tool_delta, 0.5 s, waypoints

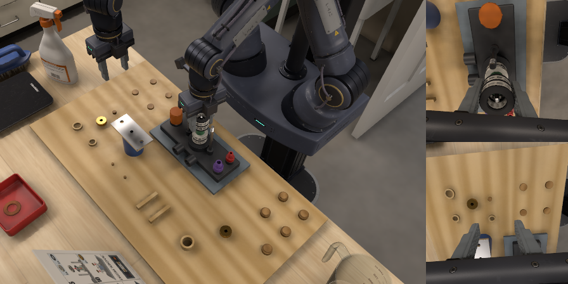R -206 828 826, 0 100 0, 73 0 69, 51. L 26 877 699, 0 100 0, 84 0 55, 41. Base. Camera 1014, 5 81 59, 100 -6 0

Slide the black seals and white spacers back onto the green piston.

R500500500 L500500528501500500512 B500500500
